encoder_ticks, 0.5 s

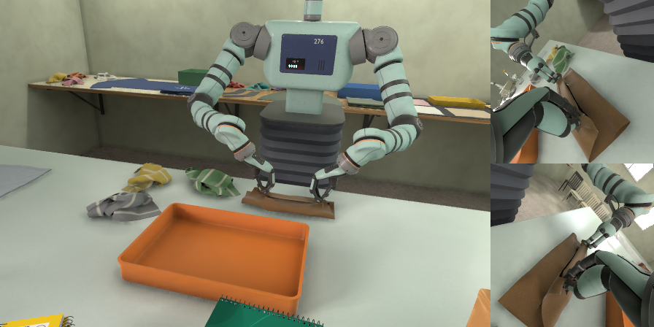R joints 35 29 -40 86 94 -79 -31, 433 -71 49, 0 1 -100, -1 100 1, 0, tips 14 39 102, 19 47 105, 4 44 104. L joints 29 25 -27 87 92 -92 -32, 433 104 47, 0 0 -100, 0 100 0, 0, tips 12 -38 102, 17 -47 105, 2 -45 104. Torso joints 298. Base. Camera 1283 77 470, -90 -22 -37, -25 97 3
2451,2379,1587,3027,3118,1145,1693,0,14,39,102,19,47,105,4,44,104,2374,2330,1737,3039,3096,1000,1682,0,12,-38,102,17,-47,105,2,-45,104,298,0,0,2048

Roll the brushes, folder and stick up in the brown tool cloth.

2422,2409,1578,3116,3102,1144,1748,0,17,64,87,16,26,94,4,36,100,2339,2355,1727,3123,3096,994,1730,0,17,-62,88,16,-26,95,4,-37,100,298,0,0,2048
